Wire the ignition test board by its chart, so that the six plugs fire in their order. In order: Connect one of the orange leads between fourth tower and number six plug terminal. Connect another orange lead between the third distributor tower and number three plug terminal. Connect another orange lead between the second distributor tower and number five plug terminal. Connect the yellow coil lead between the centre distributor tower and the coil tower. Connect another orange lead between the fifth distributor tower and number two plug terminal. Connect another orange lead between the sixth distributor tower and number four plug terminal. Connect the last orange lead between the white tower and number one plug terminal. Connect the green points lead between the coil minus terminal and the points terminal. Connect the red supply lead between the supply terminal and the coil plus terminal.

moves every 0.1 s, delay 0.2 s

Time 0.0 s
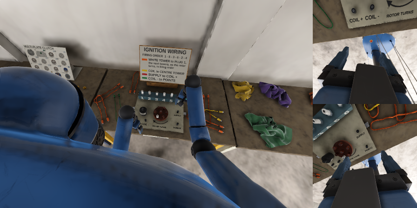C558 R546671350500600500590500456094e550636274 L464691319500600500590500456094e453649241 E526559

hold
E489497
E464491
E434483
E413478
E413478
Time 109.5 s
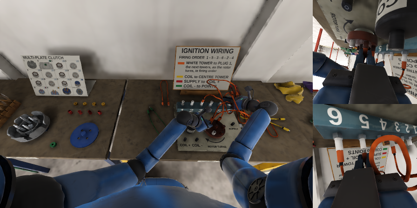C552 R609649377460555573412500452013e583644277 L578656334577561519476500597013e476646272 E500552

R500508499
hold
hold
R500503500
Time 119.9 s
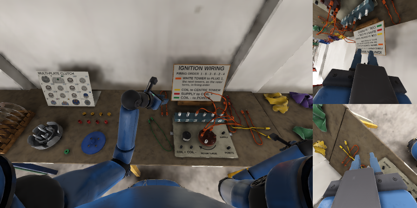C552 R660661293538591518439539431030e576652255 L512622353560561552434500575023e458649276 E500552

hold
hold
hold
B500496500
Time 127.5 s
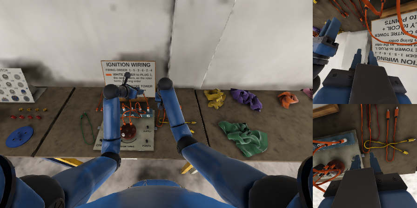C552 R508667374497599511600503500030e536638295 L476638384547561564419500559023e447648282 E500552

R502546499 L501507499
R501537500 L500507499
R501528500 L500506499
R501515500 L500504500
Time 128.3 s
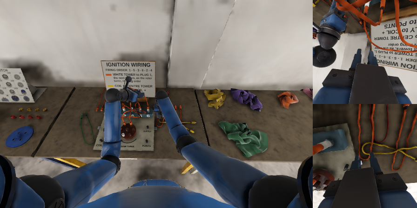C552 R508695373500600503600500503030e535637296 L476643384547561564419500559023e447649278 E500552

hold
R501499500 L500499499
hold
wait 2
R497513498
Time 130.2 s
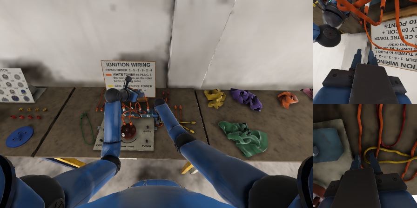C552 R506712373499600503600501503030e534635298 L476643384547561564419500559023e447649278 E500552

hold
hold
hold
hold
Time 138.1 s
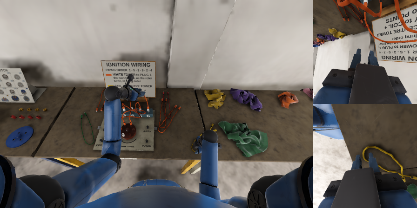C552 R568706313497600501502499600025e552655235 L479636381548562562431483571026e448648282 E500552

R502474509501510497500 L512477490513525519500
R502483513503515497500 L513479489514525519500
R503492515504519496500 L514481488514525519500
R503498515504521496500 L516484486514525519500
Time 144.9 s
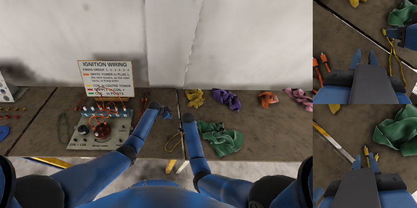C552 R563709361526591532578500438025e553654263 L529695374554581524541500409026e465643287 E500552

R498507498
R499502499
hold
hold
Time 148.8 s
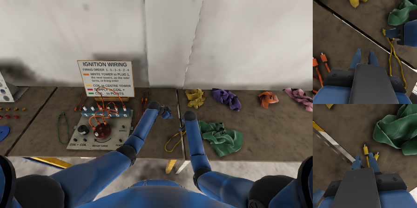C552 R563708362522593530579501439025e553653265 L529695374554581524541500409026e465643287 E500552

hold
hold
hold
R500499500499500500475
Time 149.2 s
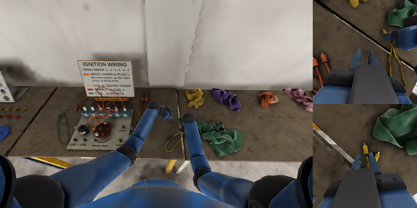C552 R562712361522593530579501439025e553653264 L529695374554581524541500409026e465643287 E500552

hold
hold
hold
hold
hold
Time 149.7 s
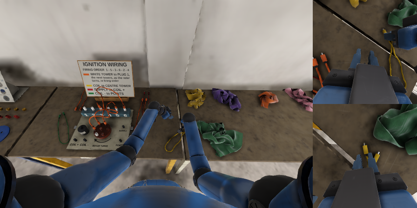C552 R562712361522593529579500439007e553653265 L529695374554581524541500409026e465643287 E500552

hold
hold
R500500499501500500525
hold
hold
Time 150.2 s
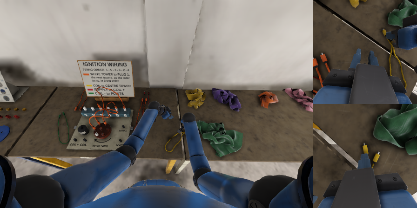C552 R562712361522593529579500439000e553653265 L529695374554581524541500409026e465643287 E500552

hold
hold
hold
hold
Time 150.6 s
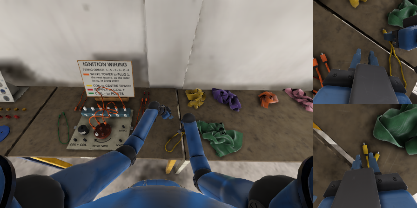C552 R562712361522593530579501439025e553653264 L529695374554581524541500409026e465643287 E500552

hold
R501494501
R502484503
R503475505
R504471505
R504473504
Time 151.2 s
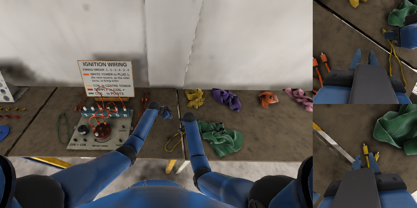C552 R563707362522593530579501439025e553653265 L529695374554581524541500409026e465643287 E500552

R503479504
R502486503
R501494501
hold
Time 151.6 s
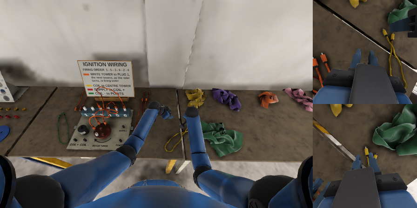C552 R564697364522593530579501439025e553653267 L529695374554581524541500409026e465643287 E500552

hold
hold
R502512501503500498500
R504525501506500495500
R504530501507498493500
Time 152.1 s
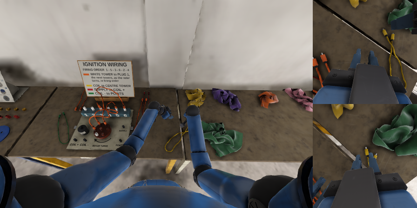C552 R565696364522593530579501439025e553653267 L529695374554581524541500409026e465643287 E500552

R504529502508497493500
R503529501507497495500
R501527500505498497500
R499521499
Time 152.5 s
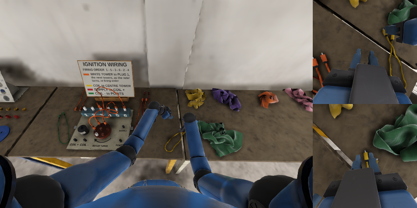C552 R567708365529587539581499441025e553654262 L529695374554581524541500409026e465643287 E500552

R499513499
R499506499
R500502500
hold
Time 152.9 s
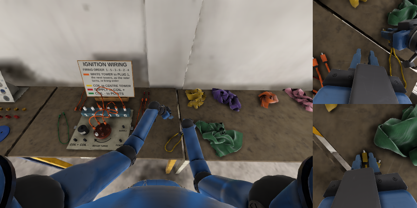C552 R567717365531585543582500442025e553654261 L529695374554581524541500409026e465643287 E500552

hold
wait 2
R500500500500500500475
hold
hold
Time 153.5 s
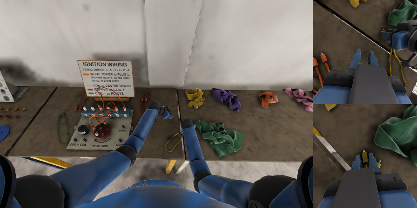C552 R567718365531585543582500442025e553654261 L529695374554581524541500409026e465643287 E500552

hold
hold
hold
hold
hold
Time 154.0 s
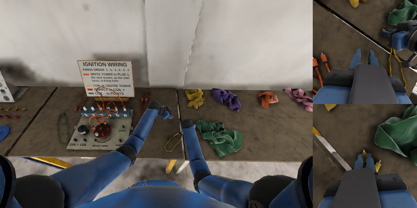C552 R567718365531585543582500442013e553654261 L529695374554581524541500409026e465643287 E500552

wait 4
R501501500
hold
hold
hold
R501500500 L500499500
Re500507499 Le500507500
Re500513498 Le500513500
Re500516498 L500500500e500516500
Re500515498 Le500514501
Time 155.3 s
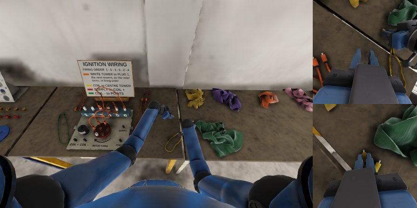C552 R567717365531585543582500442013e553654261 L529694374554581524541500409026e465643287 E500552

Re500513499 Le500513501
R500501501 L500500500
Re500504500 Le500504501
hold
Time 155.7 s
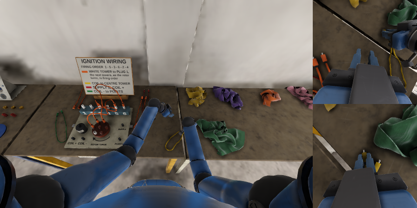C552 R567710365531585543582500442013e553654260 L529688374554581524541500409026e465643287 E500552

R500501500
hold
hold
R501487499 L511500495500501499500
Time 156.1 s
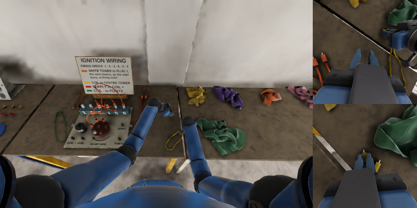C552 R567709365531585543582500442013e553654260 L529687374554581524541500409026e465643287 E500552

R504473498 L523499489500502499500
R511462495 L534497485501504498500
R519456491499501500500 L541496481501505497500
R526455487 L544497478501506497500
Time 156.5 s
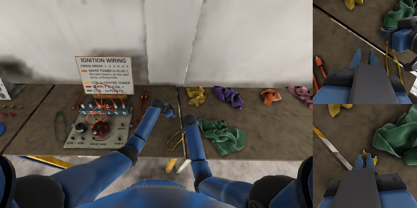C552 R568701364531585543582500442013e553654259 L535686371555580523538500408026e466643286 E500552

R531459483 L546497478502507496500
R536471477 L546498479501506496500
R539485473500500500500 L543499480501505497500
R534504474 L536503482501504497500
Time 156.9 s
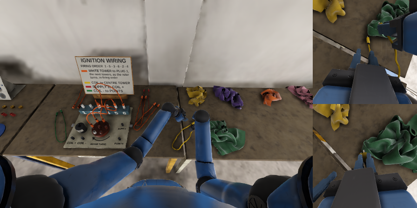C552 R580683358531585543581500442013e554655257 L555685362561577519529500404026e473642285 E500552

R526518478 L529509485500503498500
R518520483500500499500 L517514492500502499500
R511516488 L505515497
R505510494 L499510500
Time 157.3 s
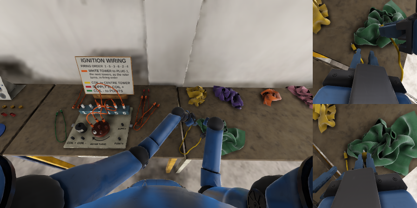C552 R593686347530585543582500442013e555655248 L570688355565575516524500403026e479639285 E500552

L499503500
hold
R500499499
hold
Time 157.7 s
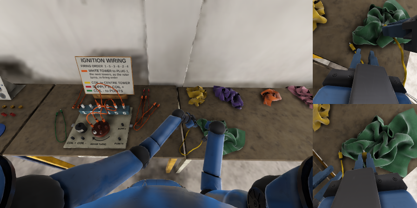C552 R595689345531585543582500442013e554656245 L570692354565574516524500403026e481639285 E500552

L500500500
hold
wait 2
B500499500
R498499499 L498499500 B500498500
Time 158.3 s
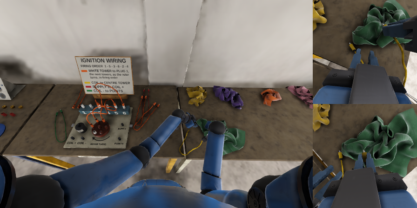C552 R595689345531585543582500442013e554656245 L570692354565574516524500403026e480639285 E500552

R496500499 L496500500 B500496500
R494500500 L493500500 B500494500
R492500500 L492500500 B500492500
R490500500 L490500500 B500490500
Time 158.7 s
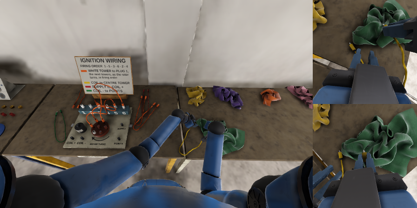C552 R594689345531585543581500442013e554656244 L569692354565574516524500403026e480639284 E500552

R488500500 L489500500 B500488500
R487500500 L488500500 B500487500
R487500500 L486501500 B500486500
R485500500 L485500500 B499485500
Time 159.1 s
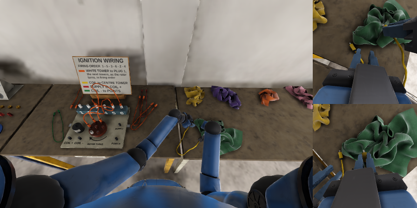C552 R589689345531585543581499442013e553656243 L564692354565574516524500403026e476642282 E500552

R484500500 L485500500 B499485500
R485499500 L485500500 B500485500
R485499500 L485499500 B500484500
R485500501 L485500500 B500485500
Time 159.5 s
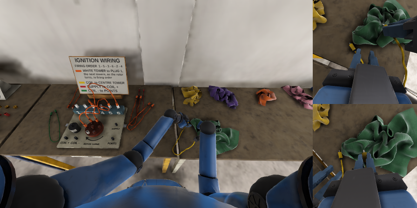C552 R583689345531585543582499442013e552656242 L558692355565574516524500403026e472644281 E500552

R486500500 L486500501 B500486500
R486500500 L487500500 B500486500
R487500500 L488500500 B500487500
R490499500 L489499500 B500489500
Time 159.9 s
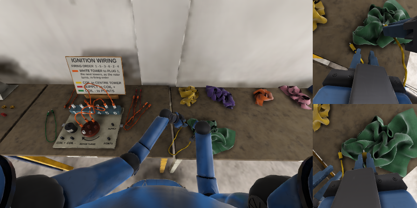C552 R576689345531585543582500442013e552656242 L551692355565574516524500403026e468646279 E500552

R491499500 L491500500 B500491500
R492500500 L493500500 B499493500
R494500500 L495499500 B500495500
L496499500 B500497500
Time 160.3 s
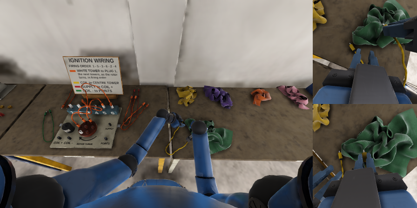C552 R572689345531585543582500442013e553656242 L547692355565574516524500403026e466647278 E500552

R499499500
hold
hold
hold
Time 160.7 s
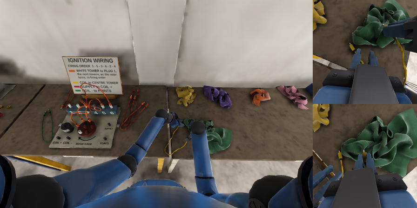C552 R571689345531585543582500442013e554656242 L546692355565574516524500403026e466647277 E500552

hold
R502500498499495500500 L502497506498493502500
R504500497498490501500 L505494512496486505500
R504500496498486501500 L506493514496480507500
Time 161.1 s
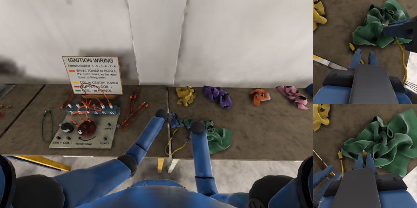C552 R571689345530585543583499445013e554656241 L546691356563575518528499404026e467647278 E500552

R504500496498483501500 L505494515496476507500
R504499496499482501500 L506492517498473505500
R504499496500482501500 L506493518500472503500
R504500497501484500500 L506496518502475501500
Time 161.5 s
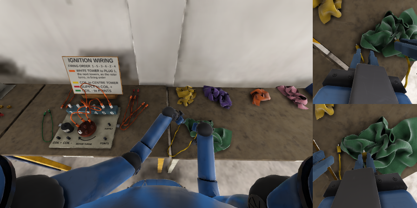C552 R573689343519587546593499463013e553655239 L548689362550582530555497416026e471645280 E500552

R504499497502487499500 L506501517503480500500
R503499497503490499500 L505508511502488499500
R503500498502492499500 L502514504
R502500498501496500500 L500510500
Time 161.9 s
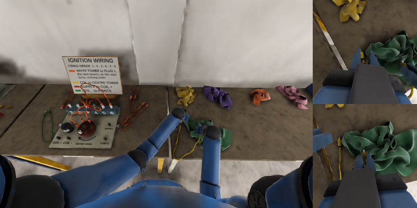C552 R574689342507585552599500487013e551655235 L551689370535581547580500440026e478641282 E500552

L499503500
R500499500500500500500
hold
L500502499500497501500
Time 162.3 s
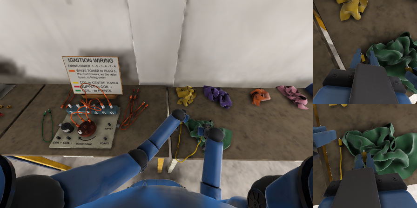C552 R575689342505585553600500490013e551655235 L551692370535581547581500441026e478641282 E500552

L498512495498486502500
L496523492496474502500
L495530492497471501500
L496530494500475501500
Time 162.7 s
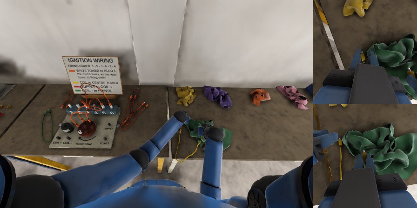C552 R575689342505585553600500490013e551655235 L551696369526582550588500453026e480641281 E500552

L497526496501486500500
L499518498
L499510499500499500500
hold
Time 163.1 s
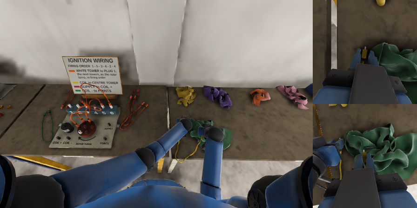C552 R575689342505585553600500490013e551655235 L549708366510583555598500481026e486637282 E500552

hold
hold
L500501500499500500474
hold
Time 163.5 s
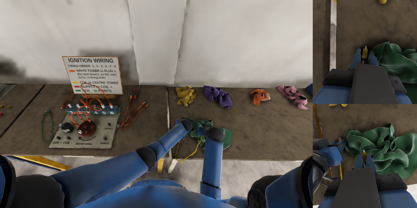C552 R575689342505585553600500490013e551655235 L549709366510583555598500481026e487636282 E500552

hold
hold
hold
hold
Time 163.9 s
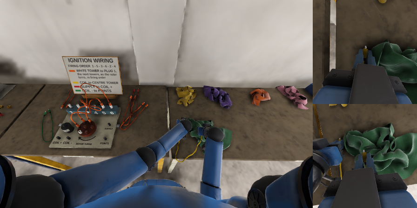C552 R575689342505585553600500490013e551655235 L549709366510583555598500481014e487636283 E500552

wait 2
R500492500 L499487500
R499482500 L499471500
R497474500500500501500 L500456501
R494470501500501502500 L498449500500499500500
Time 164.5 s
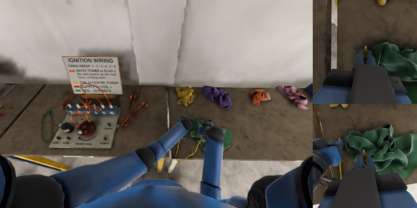C552 R575687341505585553600500490013e551655235 L549705366510583555598500481013e486637282 E500552

R486470504501504507500 L492446499499494499500
R477471507502507512500 L482449498496487496500
R471474508502509515500 L467458497493480493500
R466477507501510517500 L455468496491475491500
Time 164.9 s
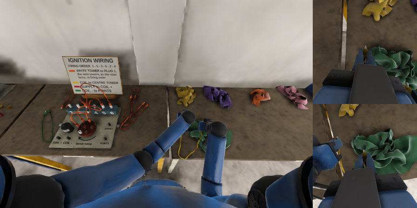C552 R569672343500584554598510484013e553655240 L545680366508584553600497491013e483640280 E500552

R464479504500510518500 L448477495489472489500
R464480501499509518500 L445482494487472488500
R467481499499508516500 L445484494487475488500
R470483496499506514500 L447485494488479489500
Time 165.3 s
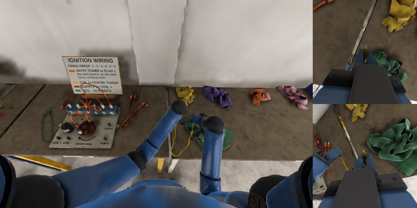C552 R556664345489582555590532471013e554656243 L527670364503590544595484526013e477642280 E500552

R475486495499504511500 L452486495490484491500
R479488495498503508500 L458488496493488494500
R483491496498502505500 L467491497495492496500
R488493497499502503500 L476493498497495497500
